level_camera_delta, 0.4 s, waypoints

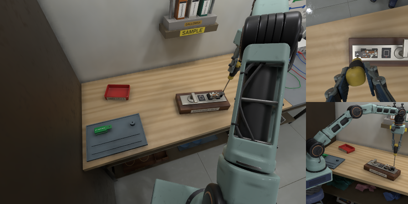R 405 464 595, 3 100 -4, -93 2 -36, 31. Base. Head 12 51. Camera 735, 0 78 63, 100 0 0

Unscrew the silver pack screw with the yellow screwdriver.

R502500500500534500469 B500500500 E499500
